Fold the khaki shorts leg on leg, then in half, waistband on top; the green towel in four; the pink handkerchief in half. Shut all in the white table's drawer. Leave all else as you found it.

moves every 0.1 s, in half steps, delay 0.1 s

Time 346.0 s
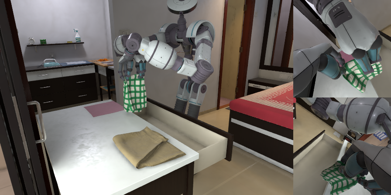C518 R489568586497600498550500414002t522549651i528571654m507571654e444534715 L468571572496600495562498422000t523449652i533431654m506431653e584561560

R557506502 L558506501
R556506500 L556506500
R556506497 L554506496
R552508495 L552508492
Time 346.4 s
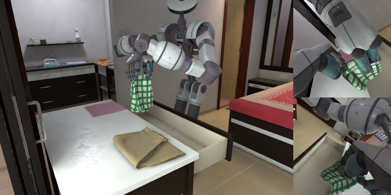C518 R500570587497600498551500414002t522549651i528571654m507571654e445536712 L480572573496600495562499422000t523449652i533431654m506431653e596563558

R550508491 L550510491
R551512486e512500472 L550510488
R553514483 L550516484
R555518480499500502500 L554520479500500500500
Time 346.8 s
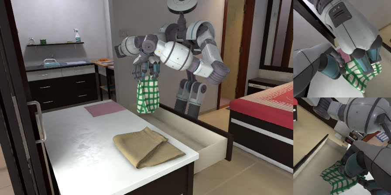C518 R511571586497600498550500414002t522549651i528571654m507571654e447537707 L490574571496600495562499422000t523449652i533431654m506431653e607563557

R557524476 L556526475
R555530473498500503500 L558530472499500502500
R556532471 L556532471
R556534468 L553534469499500502500
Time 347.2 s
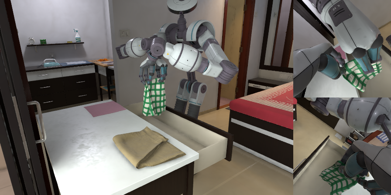C518 R522576581496600498550500414002t522549651i528571654m507571654e452539699 L502579567496600495562499422000t523449652i533431654m506431653e620562557

R553534469498500503500 L553536466499500502500
R550538466 L550538466499500502500
R549538468496500502500 L547538467499500502500
R544540467e529516464 L542538468498500503500
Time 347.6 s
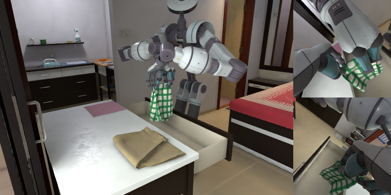C518 R533583575494600497551500414002t522549651i528571654m507571654e458542691 L513586561494600494562499422000t523449652i533431654m506431653e634560558

R538540470498500503500 L539538468
R532536471 L532538471
R525536474 L526536472497500501500
R523534474 L521536473
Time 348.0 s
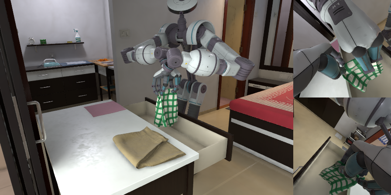C518 R541591568492600496551500414002t522549651i528571654m507571654e464545684 L521593554493600493563499422000t523449652i533431654m506431653e644558560

R520534475497500501500 L520534475
R519534476 L516534477499500502500e519494504
R516536480499500502500 L518536478
R516534480 L516534480
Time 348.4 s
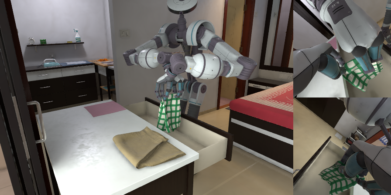C518 R545598563492600495551500414002t522549651i528571654m507571654e469550680 L525601549492599492562499422000t523449652i533431654m506431653e648557561

R516536480 L516536480
R514536480 L514536480499500502500
R511534484497500501500 L511534484
R509530487 L509530487
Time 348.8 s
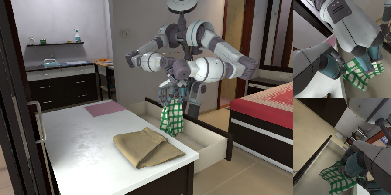C518 R549606559492600495551500414002t522549651i528571654m507571654e474553677 L528608545492599492562499422000t523449652i533431654m506431653e650558562

R507526490 L508528488
R508522491 L506524492
R507520493 L505520493
R503518495 L502516494
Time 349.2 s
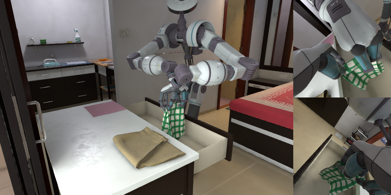C518 R550611557492599494551499414002t522549651i528571654m507571654e476556676 L530614543491599492562499422000t523449652i533431654m506431653e651559563

R502512497e503498495 L501514496
R501508498e501496496 L501508498
R501504498 L501504498
hold
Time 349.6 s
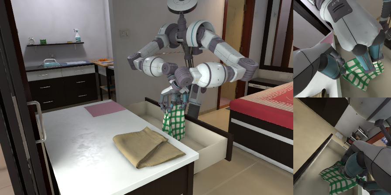C518 R551614556491599494551499414002t522549651i528571654m507571654e477556675 L530616542491599492562499422000t523449652i533431654m506431653e651560563

hold
hold
hold
hold
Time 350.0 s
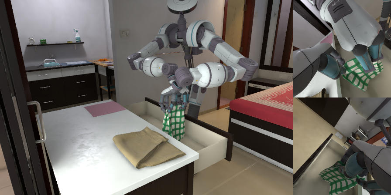C518 R551614556492599494551499414002t522549651i528571654m507571654e478557675 L531617542491599492562499422000t523449652i533431654m506431653e651560563

hold
hold
hold
hold
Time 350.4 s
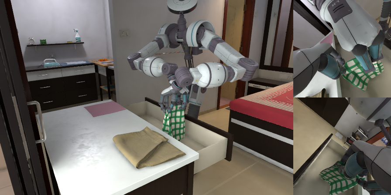C518 R551614556492599494551499414002t522549651i528571654m507571654e478557675 L531617542491599492562499422000t523449652i533431654m506431653e651560563

hold
hold
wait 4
R499504502 L498504503
R497508505 L495508507
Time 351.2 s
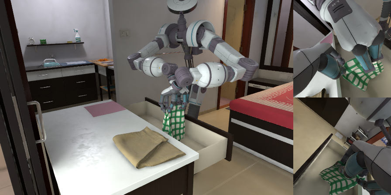C518 R551614556492599494551499414002t522549651i528571654m507571654e478557675 L531617542491599491562499422000t523449652i533431654m506431653e651560563

R491516513 L493516514
R488520521 L488522518
R484526527 L485528526
R480528532 L480528532
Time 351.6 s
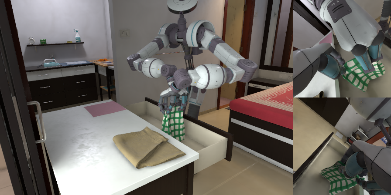C518 R549618559491599494551499414002t522549651i528571654m507571654e476558677 L529620545492599492562499422000t523449652i533431654m506431653e650562564

R477528537 L477526537
R476524542 L474524541
R472522544502500501500 L472520544
R473518547 L471518546
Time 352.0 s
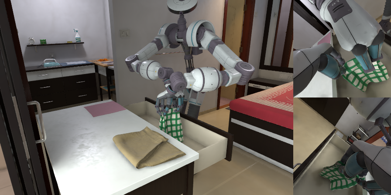C518 R544623566491599494551499414002t522549651i528571654m507571654e472562684 L524625552492599491562499422000t523449652i533431654m506431653e648567565

R473518547e471504543 L473518547
R472518548e471504546 L473518547
R473520547e473506547 L472520548
R474522545e475508546 L471522546
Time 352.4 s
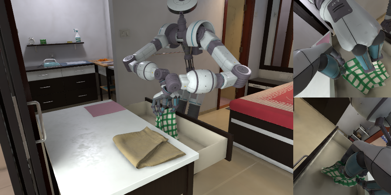C518 R538627576491599494551500414002t522549651i528571654m507571654e466563693 L518629562491599491562499422000t523449652i533431654m506431653e644572567

R472524544 L472524544
R472524544 L473524542
R473524542 L473524542
R476524542 L473524542
